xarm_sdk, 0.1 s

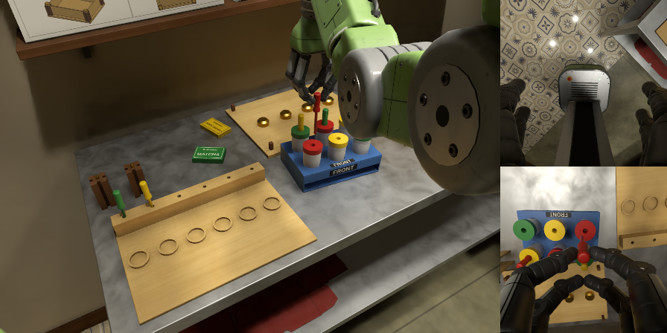R 328 -625 216, 0 0 -100, 72 70 0, 10, tips 18 -13 147, 18 13 147, -18 7 144, -18 -7 144. L 388 14 218, 0 0 -100, 0 -100 0, 126, tips 18 74 147, 18 -74 147, -18 -74 147, -18 74 147. Base. Camera 178 0 554, 34 -70 -63, -92 -39 -6
right.set_servo_cartesian([328.1, -625.5, 216.2, 179.8, 0.1, 134.2])
right.set_gripper_position(65)
right.move_thumb(18.3, -12.5, 146.6)
right.move_index(18.4, 13.0, 146.7)
right.move_middle(-18.4, 6.8, 144.5)
right.move_ring(-18.4, -7.5, 144.5)
left.set_servo_cartesian([388.4, 14.4, 218.3, -179.9, 0.1, 0.0])
left.set_gripper_position(850)
left.move_thumb(18.4, 74.0, 146.6)
left.move_index(18.4, -74.1, 146.5)
left.move_middle(-18.4, -74.1, 146.5)
left.move_ring(-18.4, 74.1, 146.5)
base.move(0.0, 0.0, 0.0)

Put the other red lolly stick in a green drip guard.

right.set_servo_cartesian([287.5, -660.0, 215.0, 179.8, 0.0, 133.2])
right.set_gripper_position(0)
right.move_thumb(18.3, -7.3, 144.4)
right.move_index(18.4, 7.0, 144.7)
right.move_middle(-18.4, 7.3, 144.1)
right.move_ring(-18.4, -8.5, 144.5)
left.set_servo_cartesian([388.3, 14.3, 218.3, -179.9, 0.1, 0.0])
base.move(0.1, 0.0, 0.0)
